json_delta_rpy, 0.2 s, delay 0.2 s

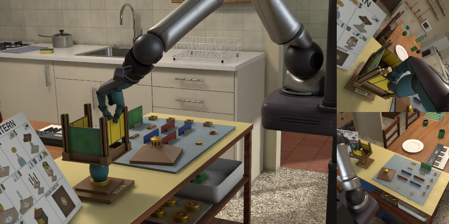R 481 421 1088, 8 -14 -99, 100 1 8, 0, tips 14 38 124, 23 51 126, 6 53 125, -10 42 56, -22 41 51. Base. Camera -282 1546 1460, 45 -86 -26, -89 -46 -3

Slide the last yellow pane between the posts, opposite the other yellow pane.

{"arm": {"position": {"x": 0.3, "y": -0.1, "z": -1.4}}}
